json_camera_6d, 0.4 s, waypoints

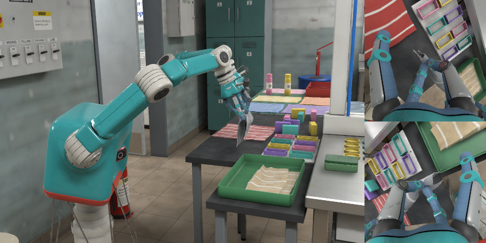R 221 -32 1439, 45 87 18, -88 41 23, 0, tips 0 -12 121, 79 0 120, 0 2 119, -79 0 120. L 253 -82 1635, 45 88 18, 88 -40 -25, 0, tips 0 11 125, 79 0 120, 0 -2 126, -81 0 119. Base. Camera 509, -3 -97 -24
{"right": {"position": [0.221, -0.032, 1.439], "rotation": [-0.132, 0.260, -0.957, -0.882, 0.409, 0.232], "gripper": 0.000, "thumb": [0.000, -0.012, 0.121], "index": [0.079, 0.000, 0.120], "middle": [0.000, 0.002, 0.119], "ring": [-0.079, 0.000, 0.120]}, "left": {"position": [0.253, -0.082, 1.635], "rotation": [0.149, -0.267, 0.952, 0.881, -0.401, -0.251], "gripper": 0.000, "thumb": [0.000, 0.011, 0.125], "index": [0.079, 0.000, 0.120], "middle": [0.000, -0.002, 0.126], "ring": [-0.081, 0.000, 0.119]}, "base": [0.000, 0.000, 0.000]}

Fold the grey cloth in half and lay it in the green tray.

{"right": {"position": [0.245, -0.035, 1.413], "rotation": [-0.014, 0.248, -0.969, -0.842, 0.520, 0.145], "gripper": 0.000, "thumb": [0.000, -0.010, 0.120], "index": [0.079, 0.000, 0.120], "middle": [0.000, 0.001, 0.119], "ring": [-0.079, 0.000, 0.120]}, "left": {"position": [0.253, -0.086, 1.615], "rotation": [0.030, -0.252, 0.967, 0.843, -0.513, -0.160], "gripper": 0.000, "thumb": [0.000, 0.002, 0.120], "index": [0.080, 0.000, 0.120], "middle": [0.000, 0.010, 0.120], "ring": [-0.082, 0.000, 0.119]}, "base": [0.000, 0.000, -0.001]}
